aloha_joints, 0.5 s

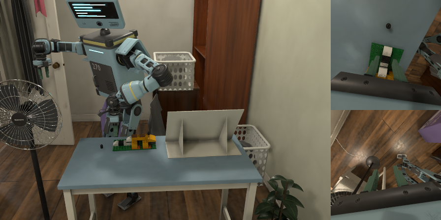R joints 96 72 -76 127 94 -98 -50, 350 -330 313, 0 0 -100, -97 -25 0, 41. L joints 66 83 -90 128 62 -66 12, 270 380 91, 0 0 -100, -63 -78 0, 36. Torso joints 500. Base. Camera 1109 1607 828, -66 -65 -38, -70 71 0
[1.153, 1.441, -1.576, 2.235, 1.091, -1.143, 0.217, 0.33, 1.676, 1.262, -1.320, 2.213, 1.635, -1.711, -0.876, 0.37, 0.500, 0.000, 0.000, 0.000]

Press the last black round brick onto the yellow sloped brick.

[1.237, 1.161, -1.611, 2.009, 1.117, -1.184, 0.259, 0.33, 1.679, 1.264, -1.317, 2.216, 1.638, -1.712, -0.874, 0.37, 0.499, 0.000, 0.000, 0.000]
